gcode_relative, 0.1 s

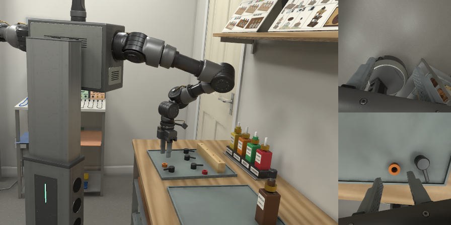R 200 -376 77, 0 0 -100, -69 -72 0, 44. L 427 483 234, 0 0 -100, 70 -72 0, 68. Base. Camera -1164 -762 598, 94 26 -22, 29 -96 7

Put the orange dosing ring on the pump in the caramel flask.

T1 G91 G1 X-0.3 Y0.0 Z-12.2
